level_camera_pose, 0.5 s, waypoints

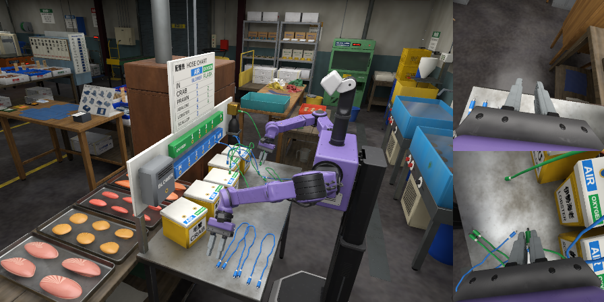R 236 776 1499, -26 92 -28, -91 -14 40, 12. L -25 773 750, -24 77 -60, -93 0 37, 28. Base. Camera 929, 1 43 90, 100 -3 0
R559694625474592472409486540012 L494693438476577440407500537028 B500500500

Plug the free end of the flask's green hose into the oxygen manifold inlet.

R541657630438578491466484593000
